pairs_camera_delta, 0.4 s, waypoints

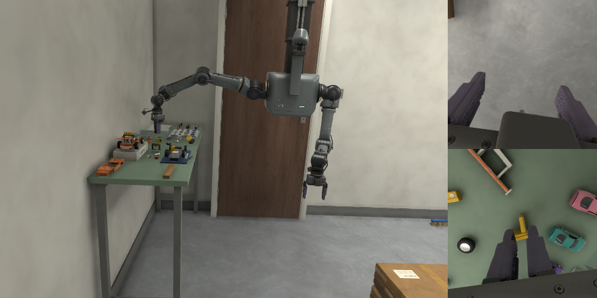R -448 -117 2014, -5 97 25, -61 -23 76, 17. L 499 264 1659, -5 97 25, -100 -6 4, 94. Base. Camera 1325, 5 -97 -25

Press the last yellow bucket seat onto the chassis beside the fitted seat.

R: position x=-1 y=+19 z=+5 rotation rx=+0.0 ry=-0.2 rz=+0.0 | L: position x=+0 y=+0 z=+0 | base forward=+0 left=+0 turn_left=+0.0
